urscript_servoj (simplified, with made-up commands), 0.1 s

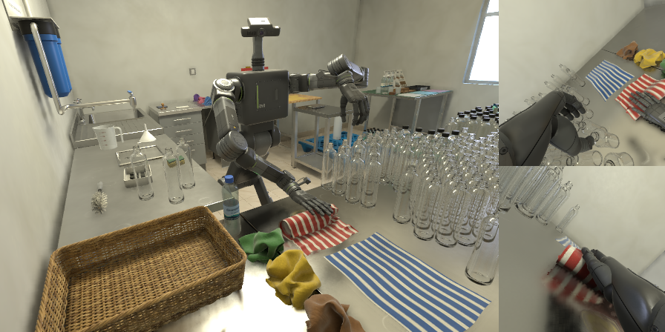R joints 57 24 -115 84 -21 -77 123, 520 -127 -9, 56 -10 -82, 82 -8 57, 30, tips 55 104 74, 27 143 97, 4 154 102, -17 145 98, -40 122 86. L joints 95 30 -78 103 65 -84 59, 504 54 363, 0 0 -100, -97 22 0, 46, tips 15 -16 125, 21 -77 125, 4 -78 126, -13 -78 122, -28 -80 109. Torso joints 362. Base. Camera 1121 -834 604, -77 52 -38, 57 82 -4
right: servoj([0.9926, 0.4162, -2.0148, 1.4655, -0.3608, -1.3400, 2.1498])
right: rq_move(176)
right: set_thumb([0.055, 0.104, 0.074])
right: set_index([0.027, 0.143, 0.097])
right: set_middle([0.004, 0.154, 0.102])
right: set_ring([-0.017, 0.145, 0.098])
right: set_little([-0.040, 0.122, 0.086])
left: servoj([1.6518, 0.5194, -1.3636, 1.7922, 1.1317, -1.4658, 1.0324])
left: rq_move(133)
left: set_thumb([0.015, -0.016, 0.125])
left: set_index([0.021, -0.077, 0.125])
left: set_middle([0.004, -0.078, 0.126])
left: set_ring([-0.013, -0.078, 0.122])
left: set_little([-0.028, -0.080, 0.109])
set_torso([0.362])
set_base([0.000, 0.000, 0.0000])

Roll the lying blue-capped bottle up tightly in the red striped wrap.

right: servoj([0.9937, 0.4123, -2.0050, 1.4327, -0.3532, -1.3005, 2.1597])
right: set_ring([-0.018, 0.144, 0.098])
right: set_little([-0.040, 0.119, 0.090])
left: servoj([1.6517, 0.5186, -1.3637, 1.7904, 1.1319, -1.4655, 1.0316])
left: set_thumb([0.015, -0.017, 0.124])
left: set_middle([0.004, -0.077, 0.126])
left: set_ring([-0.013, -0.079, 0.122])
set_base([0.000, 0.000, -0.0001])
